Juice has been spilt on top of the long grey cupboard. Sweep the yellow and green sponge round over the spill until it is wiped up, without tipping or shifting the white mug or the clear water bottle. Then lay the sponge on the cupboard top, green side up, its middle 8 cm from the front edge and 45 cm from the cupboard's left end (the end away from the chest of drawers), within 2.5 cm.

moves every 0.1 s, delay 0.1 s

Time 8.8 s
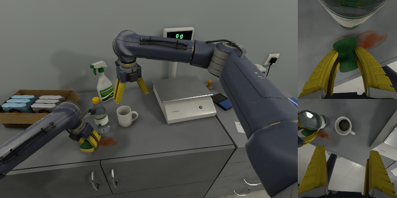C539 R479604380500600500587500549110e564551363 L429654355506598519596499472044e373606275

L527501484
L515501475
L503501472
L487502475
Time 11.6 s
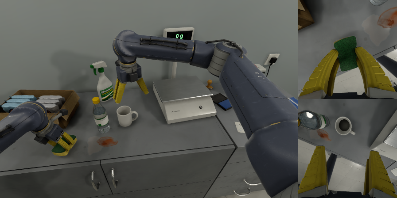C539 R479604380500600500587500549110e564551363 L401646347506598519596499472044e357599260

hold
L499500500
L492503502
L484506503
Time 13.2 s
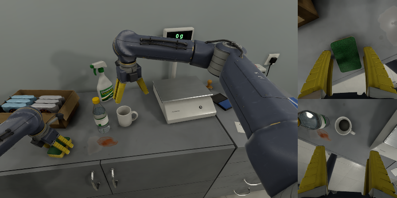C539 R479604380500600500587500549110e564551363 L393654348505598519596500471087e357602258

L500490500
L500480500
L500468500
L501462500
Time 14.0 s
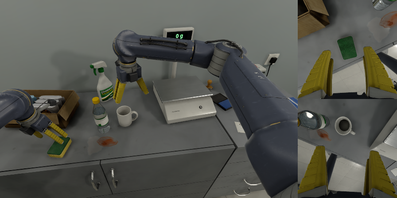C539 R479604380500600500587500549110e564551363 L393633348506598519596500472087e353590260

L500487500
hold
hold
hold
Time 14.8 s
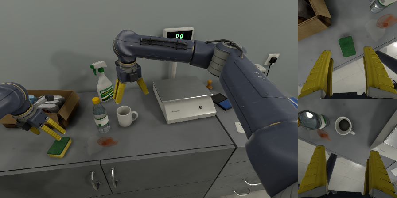C539 R479604380500600500587500549110e564551363 L393628348506598519596500472087e352587261

hold
hold
hold
hold
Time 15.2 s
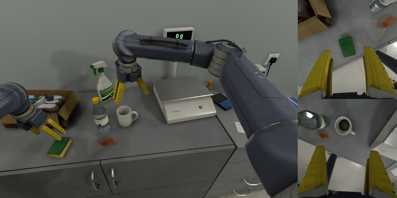C539 R479604380500600500587500549110e564551363 L393628348506598519596500472087e352587261

hold
hold
hold
hold
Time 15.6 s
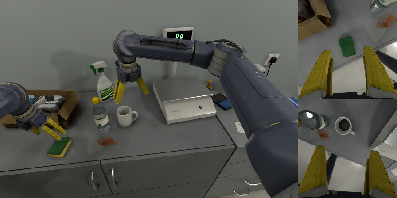C539 R479604380500600500587500549110e564551363 L393628348506598519596500472087e352587261

done
